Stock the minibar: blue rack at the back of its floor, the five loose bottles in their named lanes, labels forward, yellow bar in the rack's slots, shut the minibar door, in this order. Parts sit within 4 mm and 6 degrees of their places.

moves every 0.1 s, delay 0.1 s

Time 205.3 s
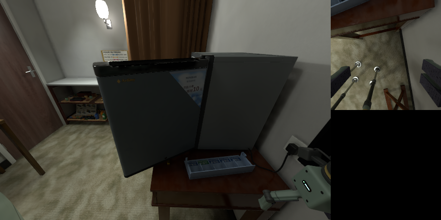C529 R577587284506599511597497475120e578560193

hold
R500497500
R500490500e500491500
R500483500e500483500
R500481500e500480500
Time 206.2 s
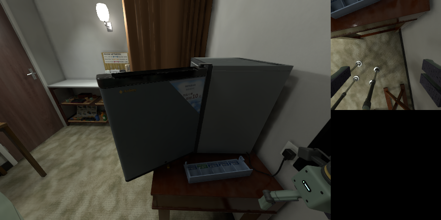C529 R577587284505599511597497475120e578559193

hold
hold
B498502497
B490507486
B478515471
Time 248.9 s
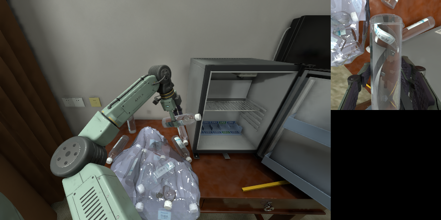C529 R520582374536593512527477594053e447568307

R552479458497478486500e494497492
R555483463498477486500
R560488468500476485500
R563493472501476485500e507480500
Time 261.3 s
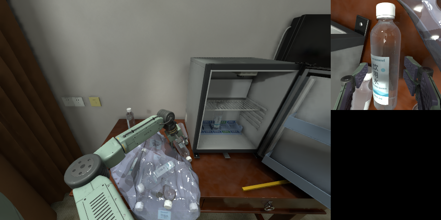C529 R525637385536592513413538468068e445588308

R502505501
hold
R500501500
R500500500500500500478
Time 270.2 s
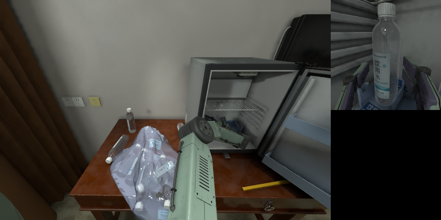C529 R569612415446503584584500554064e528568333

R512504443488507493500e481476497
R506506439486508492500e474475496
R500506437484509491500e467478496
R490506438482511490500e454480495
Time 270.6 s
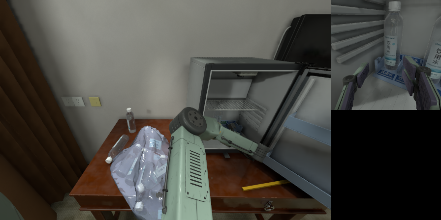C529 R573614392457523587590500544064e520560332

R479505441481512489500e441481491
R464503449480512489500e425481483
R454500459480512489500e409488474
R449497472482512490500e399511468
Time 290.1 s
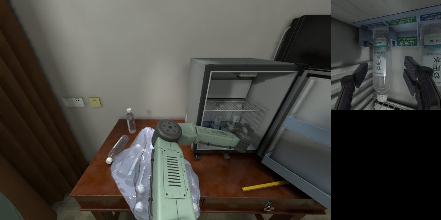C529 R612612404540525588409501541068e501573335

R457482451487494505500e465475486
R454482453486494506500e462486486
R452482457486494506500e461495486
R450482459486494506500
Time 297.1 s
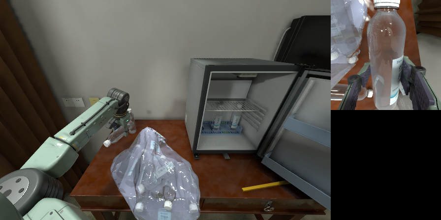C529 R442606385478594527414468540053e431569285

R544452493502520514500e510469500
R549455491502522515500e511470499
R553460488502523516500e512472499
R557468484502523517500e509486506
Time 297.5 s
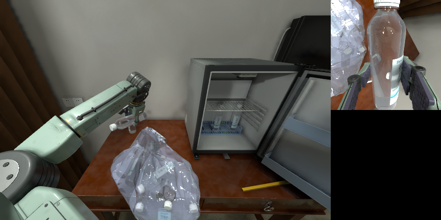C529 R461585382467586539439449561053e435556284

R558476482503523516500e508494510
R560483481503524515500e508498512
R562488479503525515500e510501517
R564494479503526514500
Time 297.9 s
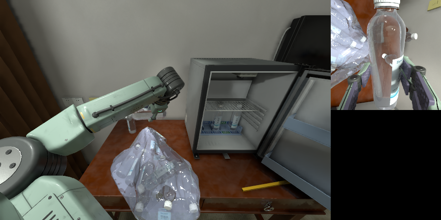C529 R487573375464575555479436574053e440550288

R564500479503526513500e514499520
R564504479504526513500e516499522
R564508480504526512500e519502526
R564511483505525511500e522501526
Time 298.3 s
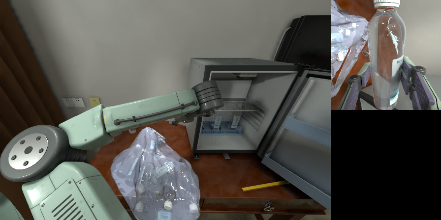C529 R519573364475563574528432567053e448550300

R564513485506526511500e525497524
R563514489508526512500
R560514494509525512500e528508529
R558516499510525512500e527518531
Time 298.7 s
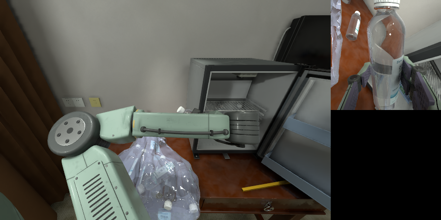C529 R546579358496552586563435542053e460550311

R555517504512525512500e525523528
R550517508513524512500e519517520
R545518512514524513500e513510512
R537519516514523513500e503509506
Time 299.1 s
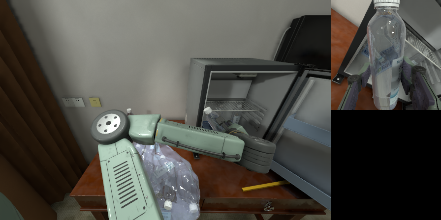C529 R570586360520537591583445504053e469556320

R530520519514524512500e494510500
R523520521514524511500e485511496
R516520522514524511500
R510521523514524511500
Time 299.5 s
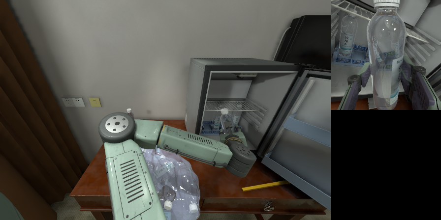C529 R582594367543525587587462468053e468559321

R506522523514523511500
R504524525513523511500
R503524525512521510500
R502519520509515508500
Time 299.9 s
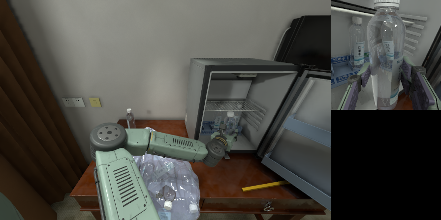C529 R587605378571517568570490430053e458570318

R501514514506509506500
R500507507503504503500
R499501503
hold
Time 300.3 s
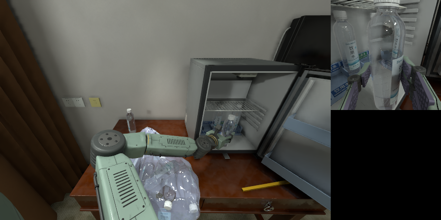C529 R588611382578518560561500421053e458573318

hold
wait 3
R500498500
hold
hold
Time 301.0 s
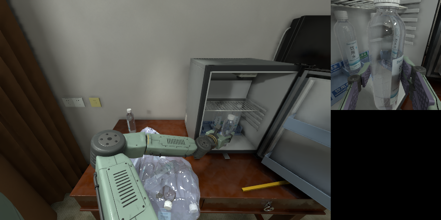C529 R588610383577518561562500421053e458573318

hold
R500503501
R499506503
R499510504
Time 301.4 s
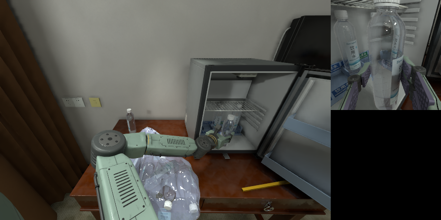C529 R588611383577518561562500421053e458573319

R500511505
R500509503
R500505501
hold
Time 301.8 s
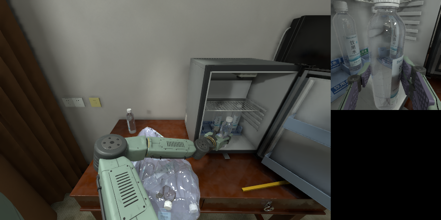C529 R588615385578517561562500421053e458578319

R500502500500500500515
hold
hold
hold
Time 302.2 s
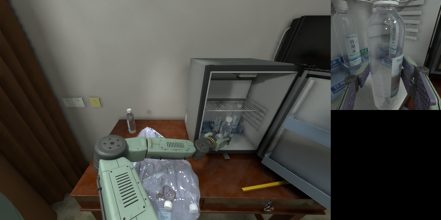C529 R588616385578517561562500421067e458579319

hold
hold
R500500500500499500500
R500500499500494500500
R501500499500488500500
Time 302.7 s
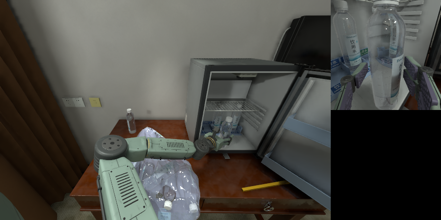C529 R588616385576517562563500422068e459578320

R502500499500480500500
R501502499500473500500
R501503499500470500500
R501503499500469500500
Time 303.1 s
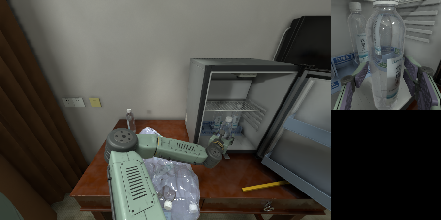C529 R588616385558517580581500442068e468575325

R502502499500470500500
R502502499500470500500
R502502500500470500500e563515514
R502502499500470500500
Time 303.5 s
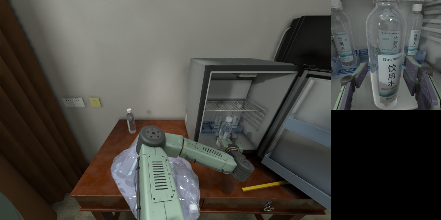C529 R589617384517517597599500483068e492581335

R502502499500476500500
R502503499499483500478
R500501500500490500500
hold
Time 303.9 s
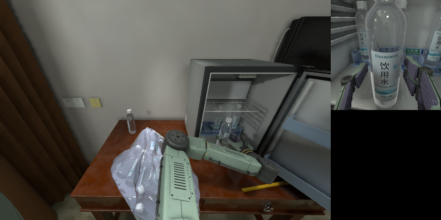C529 R589619384482518597598500518067e513588337

hold
hold
hold
R501500500500500500492
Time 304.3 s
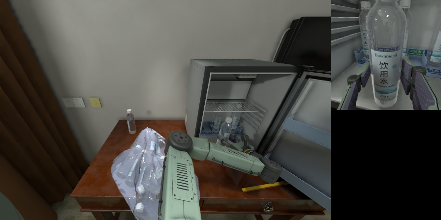C529 R589619384479517596598500521053e515589337

hold
hold
R500500500
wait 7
R499498501500501500500
R497495504500502500500
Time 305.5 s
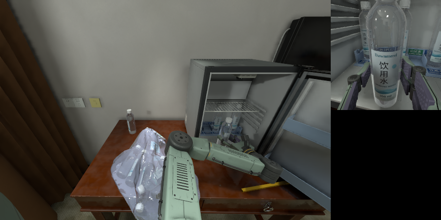C529 R589619384479517596598500521053e514588337

R487493512500506500500
R477493520500511500500
R475496529500512500500
R481498534500510500500
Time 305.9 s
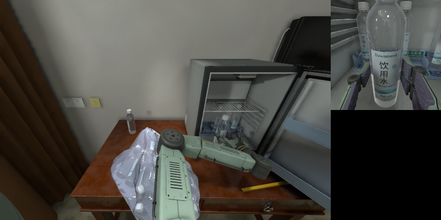C529 R584617389488518598599500512053e504586337

R490499535501507500500
R494499534501504500500
R498499531
R500499528
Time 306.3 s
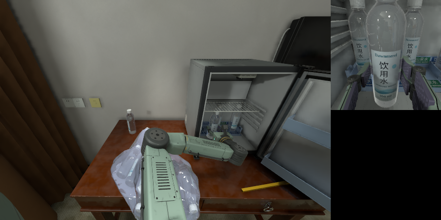C529 R579617404499518598600500501053e492583335

R501500522
R500501516
R500501510
R500501504
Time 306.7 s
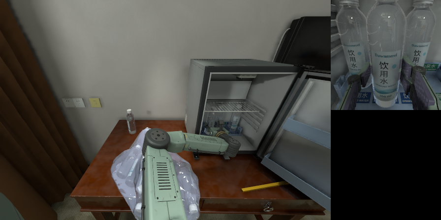C529 R579618414499518598600500501053e493584335

hold
R500501500500500500510
R500501500500500500508
hold
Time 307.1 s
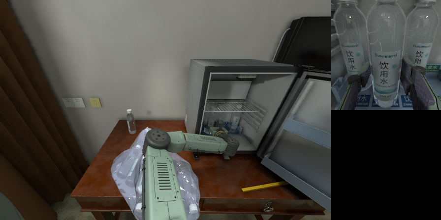C529 R579618415499517599600500501055e494585335

hold
hold
R500500497
R500501493502500500500
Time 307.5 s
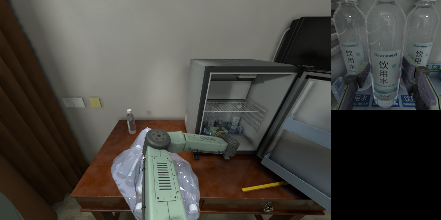C529 R579618415499517599600500501061e494585335

R500504487507501500500e500502500
R500507482511501500500
R500507484511500500500
R500506489508500500500
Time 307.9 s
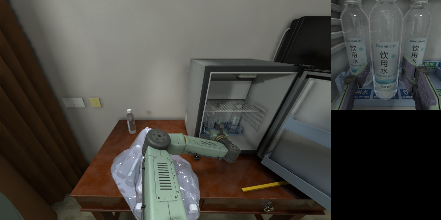C529 R579620409501506600600500499061e494587335

R500503495504500500500
hold
hold
R500501500500500500473
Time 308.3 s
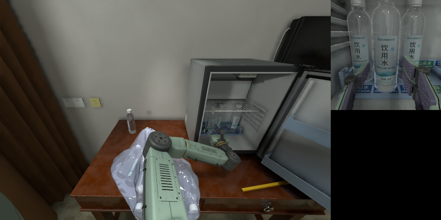C529 R579621407500500600600500500061e495588335

hold
hold
hold
hold
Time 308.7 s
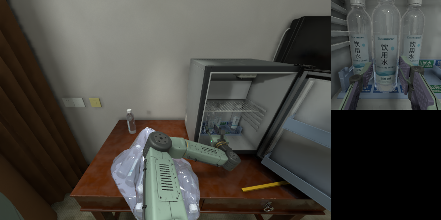C529 R579621407500500600600500500041e495588335

hold
hold
hold
R500500502
R500500505
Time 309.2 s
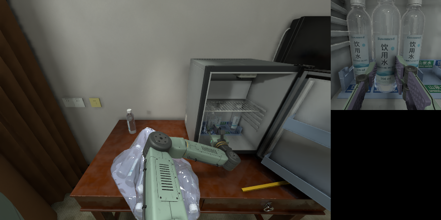C529 R579621407500500600600500500034e495588335

R500500510
R500500514
R500500516
R500500515
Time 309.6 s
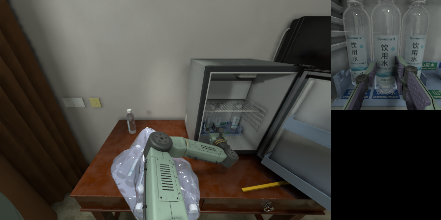C529 R579621412500500600600500500034e495589336

R500500511
R500500507
R500500504
hold
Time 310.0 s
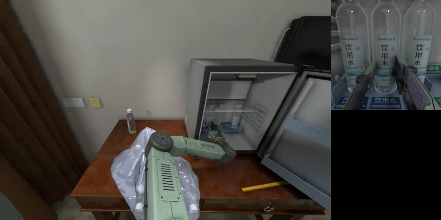C529 R579621416500500600600500500034e496589336

hold
R500500494
R500499485499500500534
R499498469497499499500
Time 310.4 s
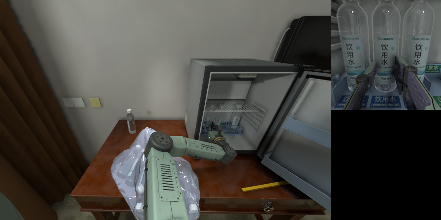C529 R579621413500501600600500500034e495589335

R498497455493499498500e491494499
R495495444488499498500
R491492438485498497500
R485492438482498497500
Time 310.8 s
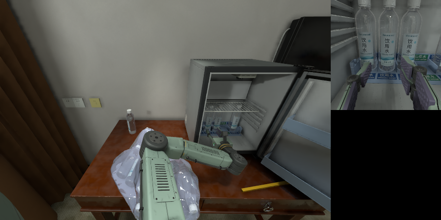C529 R577620393500514599600497501060e491587335

R478492440479498496500
R466491447477496496500
R456491455477495496500
R447490466477494496500e452465475
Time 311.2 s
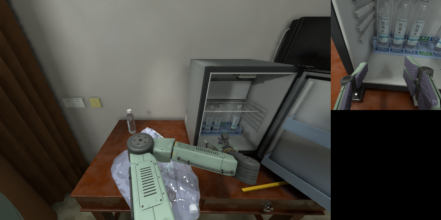C529 R565616369498544590600492506068e480587331

R441489477477491496500e446444466
R438487490477488497500e448456460
R438487503476486497500e455471460
R442489519477485496500e470487470
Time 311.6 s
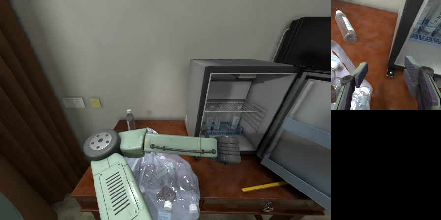C529 R539611361490572569597492523068e458571318

R450491532479485496500e485498485
R457497545481485496500e498503499
R463502552484486496500e509505510
R467509553488487496500e512509514
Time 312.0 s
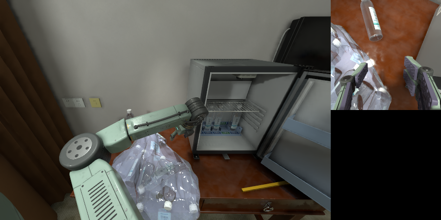C529 R518608377483590541589496545068e449569310

R465514553490488496500e514510515
R461520550491489496500e513513514
R460524545493491496500e511513511
R459529539494492496500e510515510
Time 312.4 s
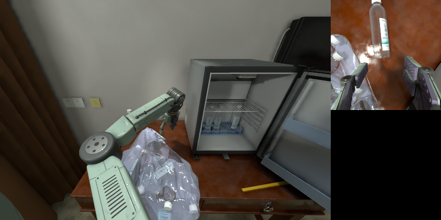C529 R502615399484596522580499561068e455573316

R463530532495493496500e511516511
R474525522497495498500e508513507
R483519513499497499500e504509504
R493509506
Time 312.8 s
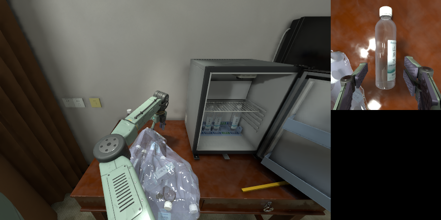C529 R488627411489599512574500568068e460580321

hold
R500500500
hold
R500501500
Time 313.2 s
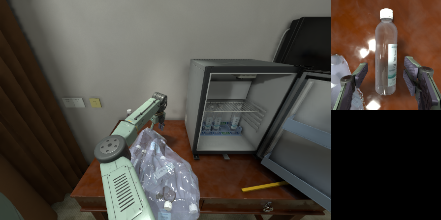C529 R487628412488598513573500568068e460580321

R500507501
R499514502
R498521503
R497525504500501500500
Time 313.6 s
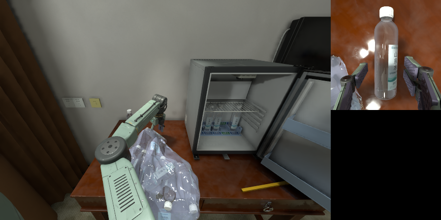C529 R487632412488598513573500568068e460582321

R497525504
R498520503
R499512501
R499505500
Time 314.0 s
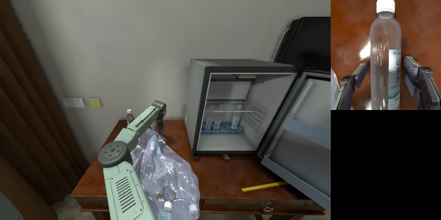C529 R486642414488598513574500567068e461588321

R499502500
hold
R500500500500500500478
hold
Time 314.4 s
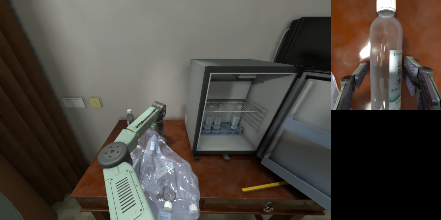C529 R486643414488598513574500567068e460589321

hold
hold
hold
hold
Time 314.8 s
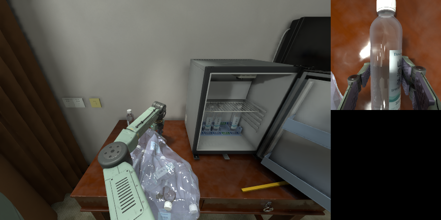C529 R486643414488598513574500567053e460589321

R500499500500500500493
R500495500500500500504
R501489500
R502476499e500485499
R502467498e501480500
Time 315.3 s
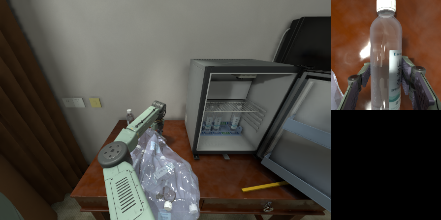C529 R486641413488598513574500567052e461588321

R502468498
R502476498
R501486499
hold
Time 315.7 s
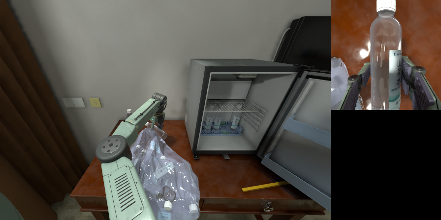C529 R487628413488598513574500567052e461581321

hold
hold
R506495495502500501500
R514490488505501501500
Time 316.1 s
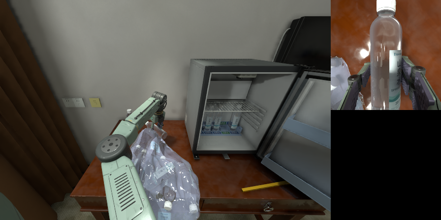C529 R487627412488598513574500567052e461580321

R526484478508502502500
R536480468510502503500e481490484
R542480461511502504500e484486485
R543482457511502504500e489489489
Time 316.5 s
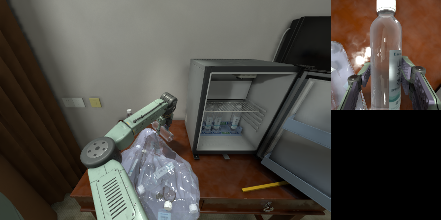C529 R500621401484595527576494565052e454578316

R543484454511502504500e494490493
R543485452511502504500e499485496
R541486451511502504500
R541487451512503504500e509481503
